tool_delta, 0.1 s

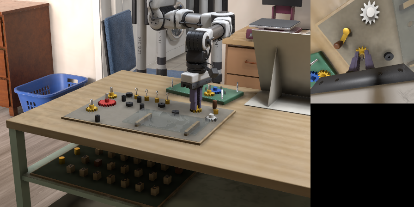R 133 575 1659, 0 100 0, -65 0 -76, 15. Base. Camera 604, 0 32 95, 100 1 0

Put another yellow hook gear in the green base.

R500499494500500500485 B500500500
